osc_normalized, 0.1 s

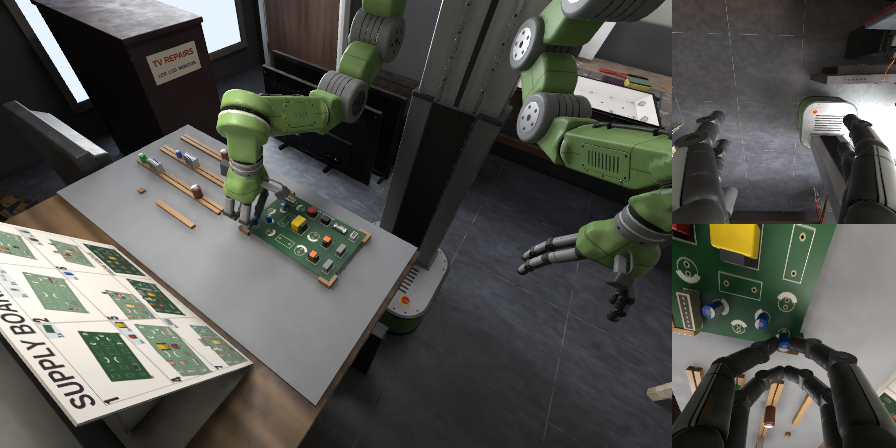R 561 -229 54, 4 -17 -99, 97 26 0, 6, tips 19 -10 146, 18 12 146, -18 5 143, -18 -5 143. L 370 379 117, 0 0 -100, 0 -100 0, 126, tips 18 74 147, 18 -74 147, -18 -74 147, -18 74 147. Base. Camera 844 175 579, -56 -33 -76, -57 82 5

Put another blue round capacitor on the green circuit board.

[0.004, 0.003, -0.011, 0.000, 0.000, 0.000, 1.00, 0.000, 0.000, 0.000, 0.000, 0.000, 0.000, 0.000, 0.000, 0.000, 0.000, 0.000, 0.000, 0.000, 0.000, 0.000, 0.000, 0.000, 0.000, -1.00, 0.000, 0.000, 0.000, 0.000, 0.000, 0.000, 0.000, 0.000, 0.000, 0.000, 0.000, 0.000, 0.000, 0.000, 0.000]
